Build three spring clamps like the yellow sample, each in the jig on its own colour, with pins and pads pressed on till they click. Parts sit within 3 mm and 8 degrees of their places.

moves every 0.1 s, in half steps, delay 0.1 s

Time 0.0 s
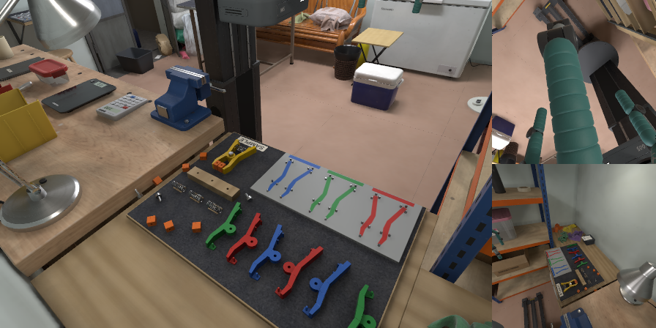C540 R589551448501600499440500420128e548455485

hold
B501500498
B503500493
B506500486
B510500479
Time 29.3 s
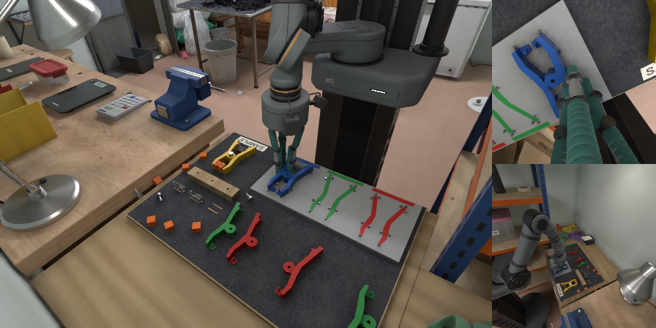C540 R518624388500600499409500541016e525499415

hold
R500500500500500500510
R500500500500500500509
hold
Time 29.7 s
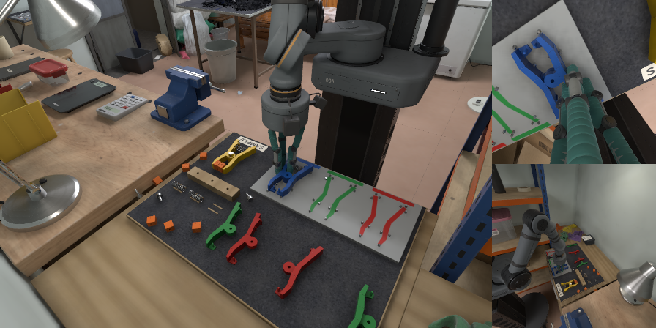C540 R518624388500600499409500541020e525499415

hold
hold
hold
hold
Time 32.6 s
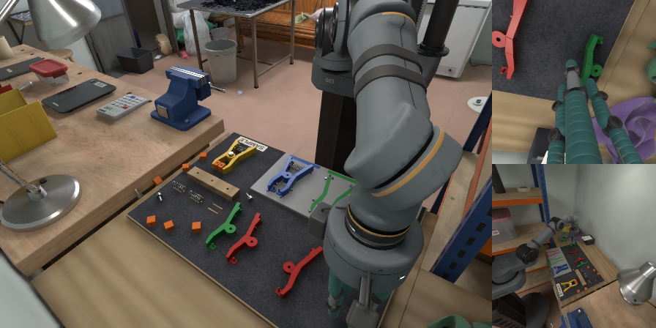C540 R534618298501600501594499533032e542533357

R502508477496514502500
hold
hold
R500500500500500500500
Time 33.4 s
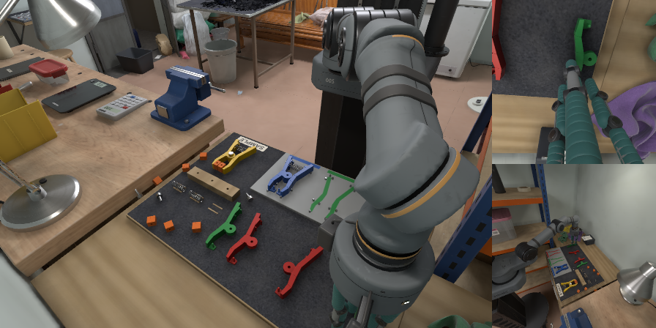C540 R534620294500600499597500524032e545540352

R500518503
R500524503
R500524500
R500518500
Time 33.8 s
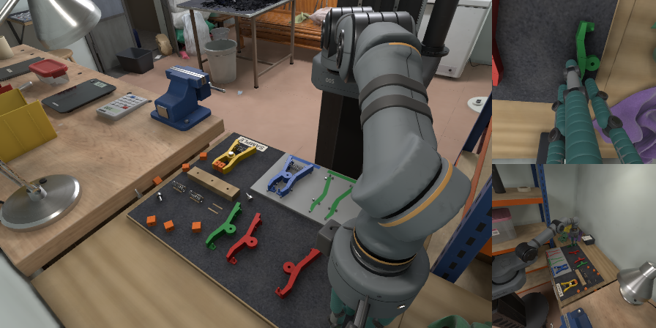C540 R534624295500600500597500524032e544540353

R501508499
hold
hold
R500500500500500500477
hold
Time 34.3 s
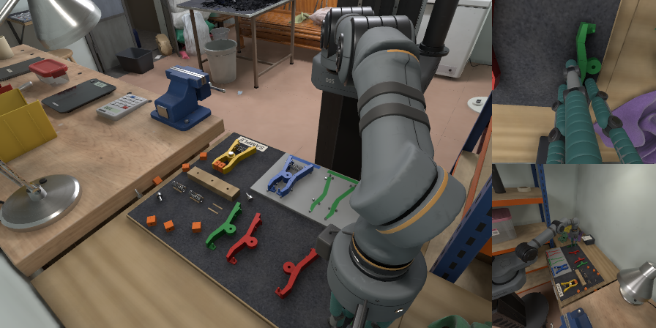C540 R534626295500600499597500524032e544541352

hold
hold
hold
hold
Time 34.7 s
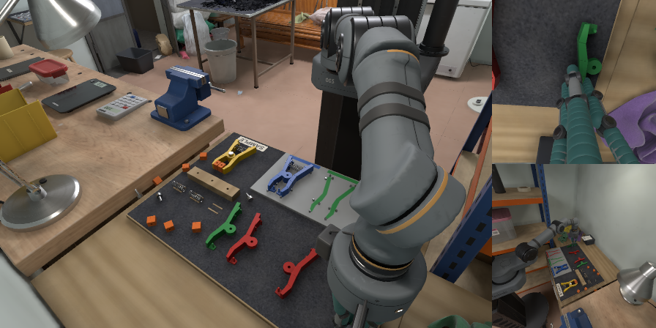C540 R534626295500600499597500524017e544541352

hold
hold
hold
hold
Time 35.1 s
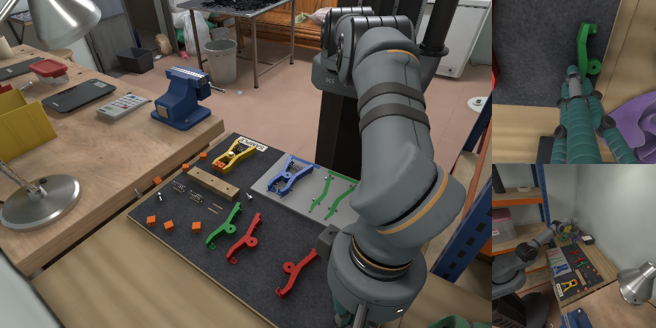C540 R534626295500600499597500524016e544541352

R500490500
R500480500
R500472500
R500470500500494500500
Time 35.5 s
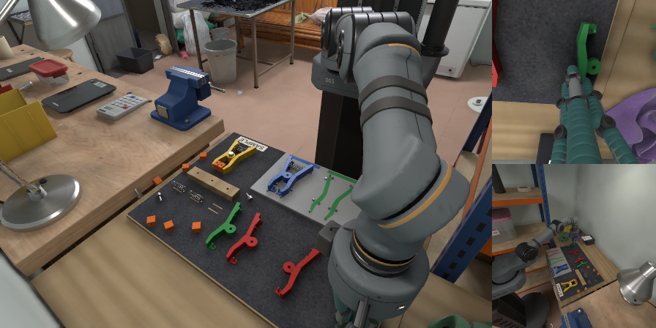C540 R534623295500600499597500524016e544540353

R500476508500474500500
R502482518500448500500
R506484535500428500500
R511486550501416499500
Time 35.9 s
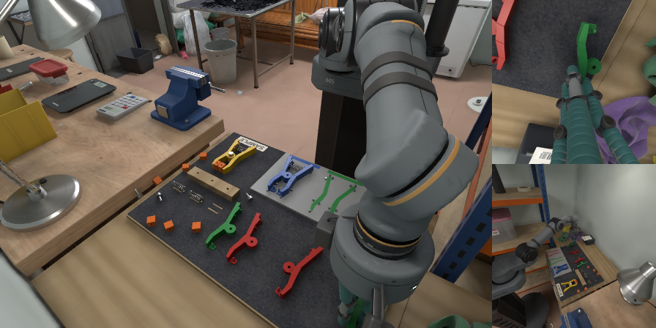C540 R535618299499600499583501556016e544532356

R514488566501410499500
R515492573501410499500e489446557
R517494580501410499500
R519496581501410499500
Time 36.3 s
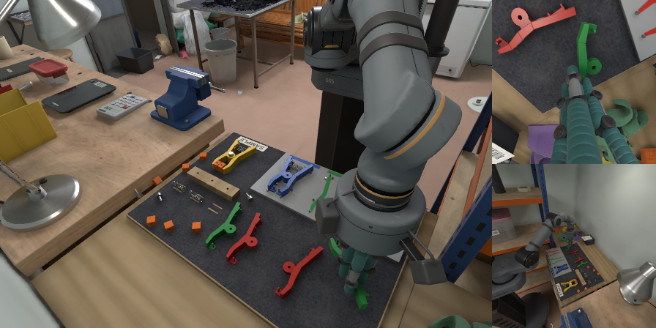C540 R538616312499600499537502593016e542522365

R519496581503408500500
R519498584503410500500
R518500585503410500500
R518502585503410500500
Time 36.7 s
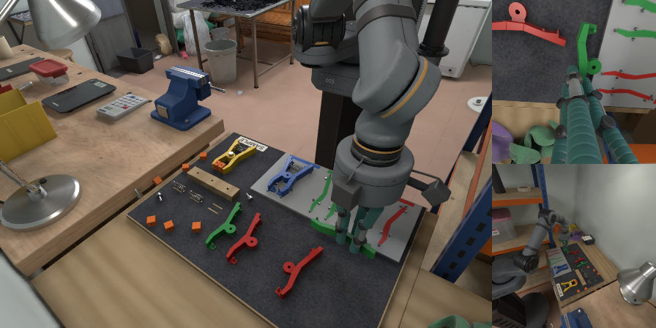C540 R542615329499600498469501595016e542511379

R517502583503412500500
R519504581504412498500
R519506581504408498500
R517508577501410499500
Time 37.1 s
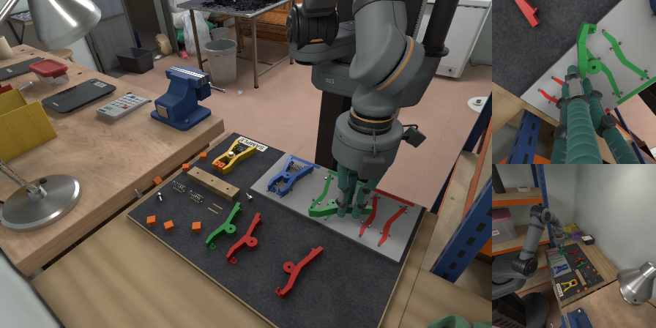C540 R547616350500600499412500547016e543502393

R514510569501416499500
R512512556503424500500
R508518539503444500500
R504522522501468499500
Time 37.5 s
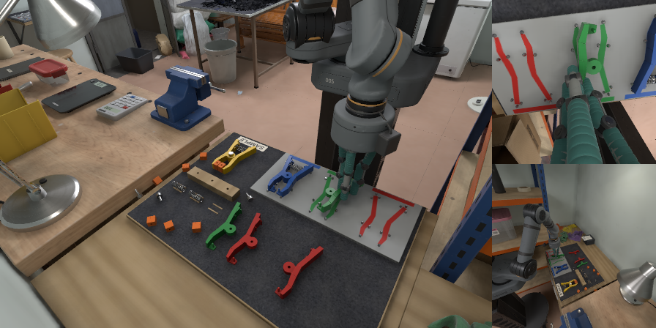C540 R549619361500600499400500497016e544500399

R502516510500486500500
R500506503500496500500
hold
hold
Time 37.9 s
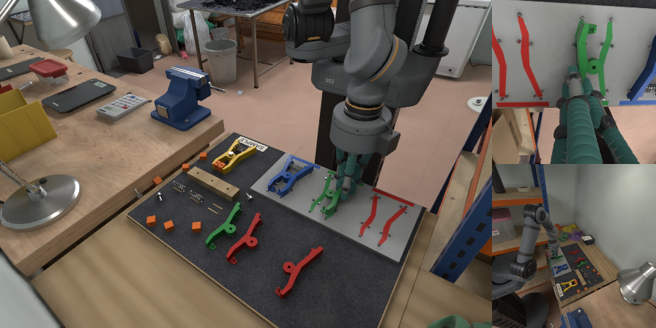C540 R550621363500600499401500487016e544501399

R500500500
R500504500500498500500
R500506500
R500508500
R500508500e499510501
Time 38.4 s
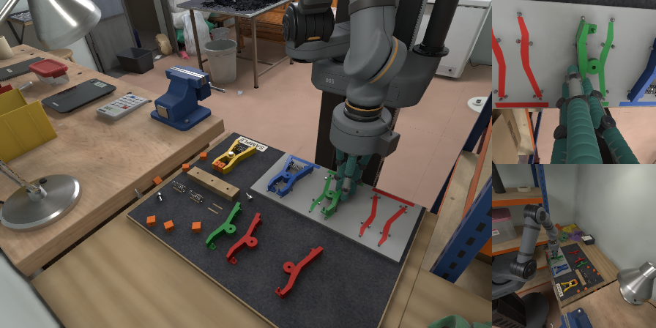C540 R550622363500600499401500486016e544501398

R500508500
R500508503
R500506500499498501500
hold
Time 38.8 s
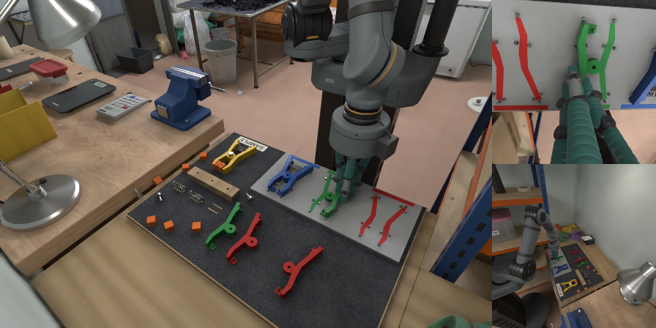C540 R550624364500600499401500486016e544503398

hold
R500500500
R500500500500500500510
R500500500500500500509
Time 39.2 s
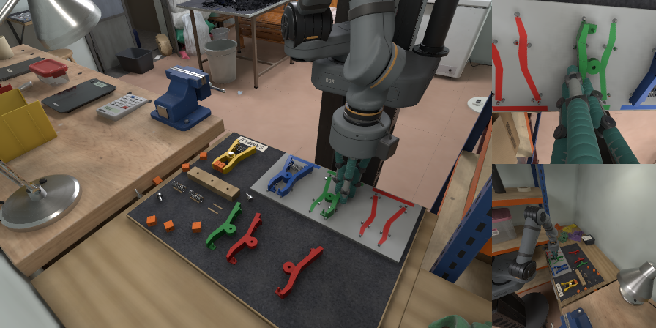C540 R550624364500600499401500485016e544503398

hold
hold
hold
hold
R500486500
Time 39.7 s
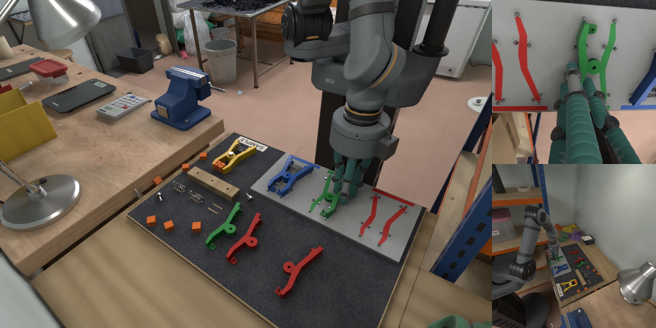C540 R550624364500600499401500485025e544503398

R500472500
R500464500
R497462500500504500500
R479474503500524500500
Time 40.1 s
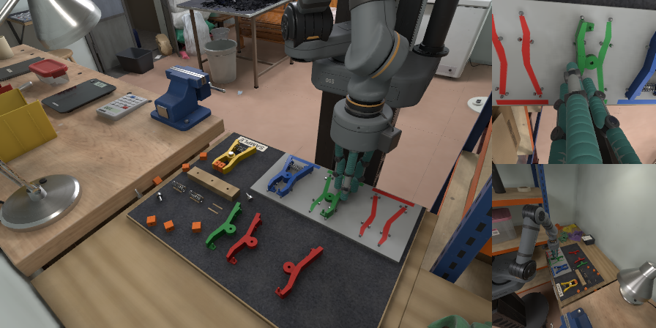C540 R550619364500600499401500485025e544500401

R454488507500546500503
R423494514501560499500
R399496517501562499500
R385498521500562500500
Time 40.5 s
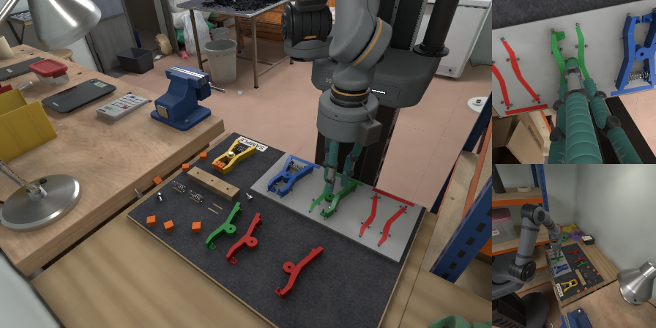C540 R540615365500600499401500515028e538498405

R379500521501562501500
R378500520501558501500
R379502518499556501500
R378504520499556501500
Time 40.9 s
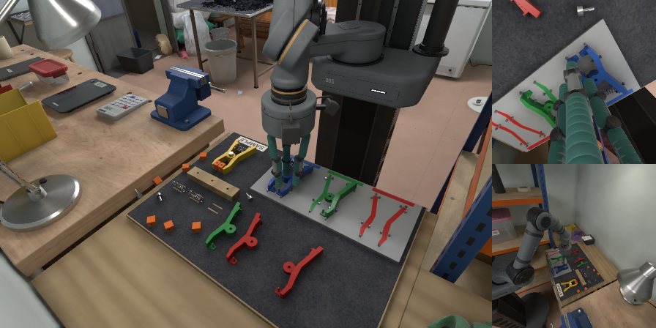C540 R511615370501600500421501562028e521499410

R379504521500554503500
R378504520500554503500
R379504518500554503500
R377506521500556503500
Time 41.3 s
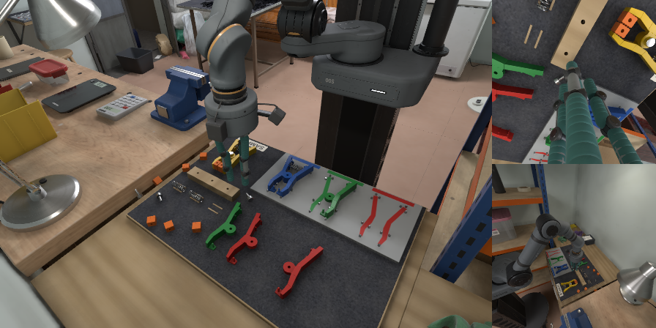C540 R488615374500600499449501586028e510503412

R381510519500556503500
R391512518500554503500
R404512514500550503500
R427516510499542501500
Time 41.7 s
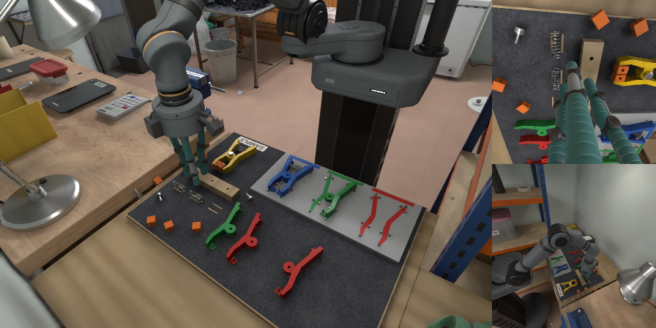C540 R462617379500600500489500599028e496510413

R452516506499528501500
R477510501500514503500
hold
R501500499
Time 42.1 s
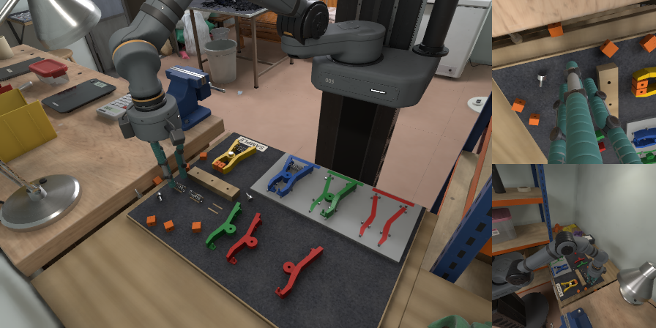C540 R450620381500600500512500599028e489516413

hold
R500502500
R499508499
R499516499
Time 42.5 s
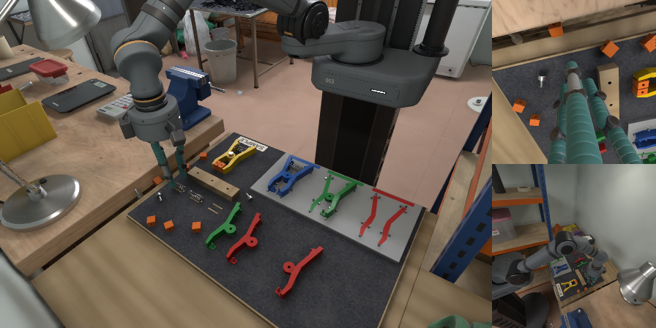C540 R450620381499600500512500599028e489516413

R499520499e493518502
R500520500e495516503
R499512501
R500508500
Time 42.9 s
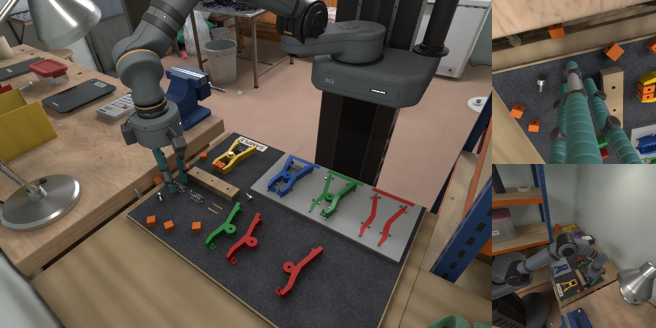C540 R450624381499600500512500599028e488519413

hold
hold
R500498500500500500481
hold
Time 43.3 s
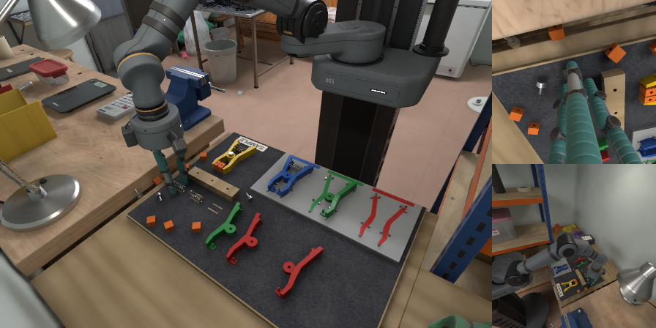C540 R450625381499600500512500599028e488520413

R500500500
hold
hold
hold
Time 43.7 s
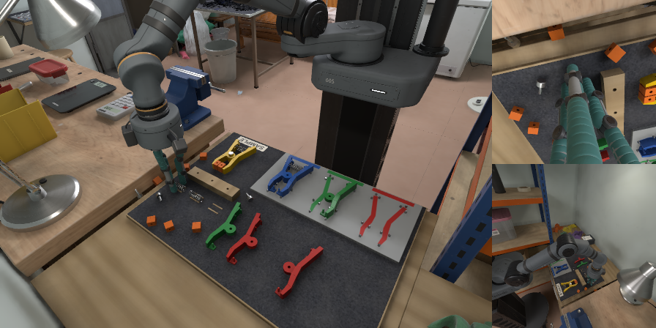C540 R450625381499600500512500599019e488520413

hold
hold
hold
hold
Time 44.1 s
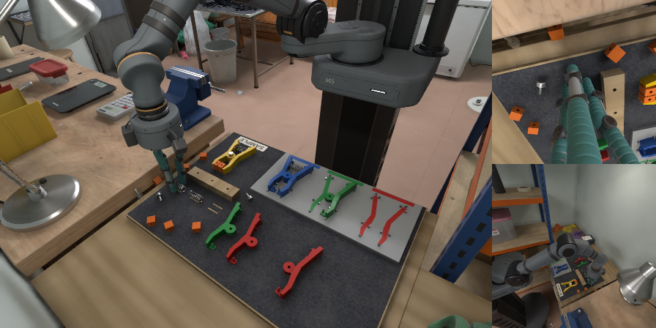C540 R450625381499600500512500599018e488520413

R500486500
R503472500
R520466499
R544468496
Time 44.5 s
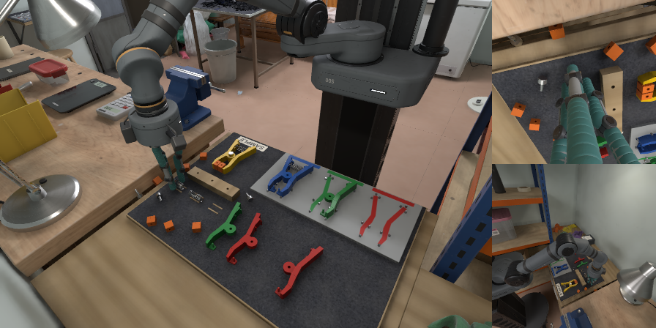C540 R450621381499600500512500599018e490516414

R569474495
R590480495
R606484493
R618488490
